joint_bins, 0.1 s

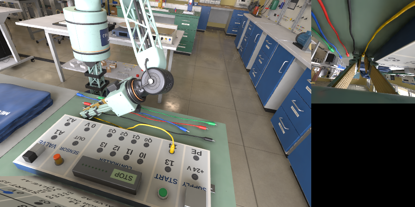R joints 46 79 59 -39 86 -31, 445 -740 827, -82 -6 -57, 7 -100 1, 11. Torso joints 226. Camera 808 -1166 1279, -15 78 -61, 97 25 8

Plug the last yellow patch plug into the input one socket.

128 125 128 130 129 130 8 128
